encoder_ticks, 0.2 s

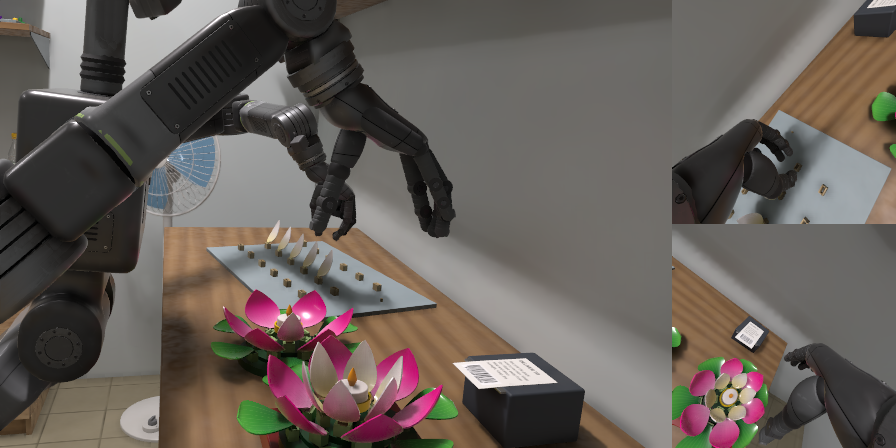R joints 130 99 -83 117 -87 94 -162, 329 -462 303, 0 0 -100, 100 0 0, 96, tips 15 -12 123, 21 106 124, 4 106 125, -13 107 122, -28 104 102. L joints 106 49 -95 124 72 -74 65, 434 136 154, -12 2 -99, -96 23 13, 20, tips 15 -29 124, 24 -64 126, 6 -64 125, -10 -40 66, -22 -39 60. Torso joints 245. Base. Camera 129 -1041 425, 26 94 -21, 97 -25 6
3522,3180,1105,3382,1054,3121,203,96,15,-12,123,21,106,124,4,106,125,-13,107,122,-28,104,102,3254,2606,967,3456,2862,1200,2785,20,15,-29,124,24,-64,126,6,-64,125,-10,-40,66,-22,-39,60,245,0,0,2048

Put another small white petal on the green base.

3520,3182,1103,3383,1052,3118,203,96,15,-12,123,21,106,124,4,106,125,-13,107,122,-28,104,102,3255,2670,945,3419,2839,1168,2838,20,15,-28,124,24,-65,126,6,-64,125,-10,-41,65,-21,-39,60,246,0,0,2048
